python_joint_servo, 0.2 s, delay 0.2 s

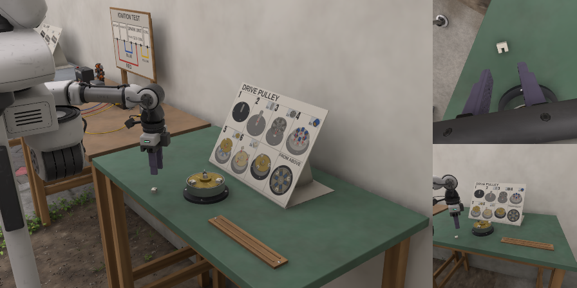R joints -96 99 82 135 -102 -90 1, 535 154 86, -1 1 -100, 66 75 0, 34. Torso joints 627. Base. Camera 104 -1110 676, 42 83 -37, 89 -46 -4
arm.servo_j([-1.675, 1.726, 1.436, 2.359, -1.777, -1.566, 0.022])
arm.gripper.move(0.034)
torso.move(0.627)
base.move(0.000, 0.000, 0.000)

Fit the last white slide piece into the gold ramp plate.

arm.servo_j([-1.725, 1.675, 1.519, 2.392, -1.685, -1.536, 0.033])
